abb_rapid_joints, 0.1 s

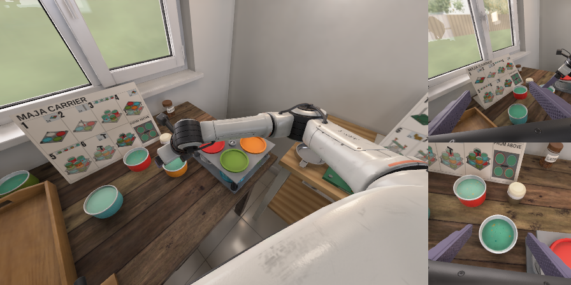R joints 71 28 -84 109 -137 77 64, 533 -37 108, 54 17 -82, 30 -95 1, 119. L joints -17 22 83 143 -75 88 -22, 312 377 339, 91 -36 -23, -37 -93 -1, 128. Torso joints 336. Base. Camera 144 -33 547, 64 -29 -72, -41 -91 0
T_ROB_R: MoveAbsJ [71.4,28.3,-83.7,109.0,-137.3,77.1,64.4], vmax, fine, tool0;
T_ROB_R: g_MoveTo 119.0;
T_ROB_L: MoveAbsJ [-17.4,22.3,82.6,143.4,-74.9,87.7,-21.5], vmax, fine, tool0;
T_ROB_L: g_MoveTo 128.0;
Set_torso [336.4];
Set_base [0.0,0.0,0.0];

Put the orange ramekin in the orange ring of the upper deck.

T_ROB_R: MoveAbsJ [69.9,28.3,-84.5,108.3,-139.3,75.4,64.6], vmax, fine, tool0;
T_ROB_L: MoveAbsJ [-17.4,22.2,82.6,143.4,-74.9,87.7,-21.6], vmax, fine, tool0;
Set_base [-0.1,0.0,0.0];
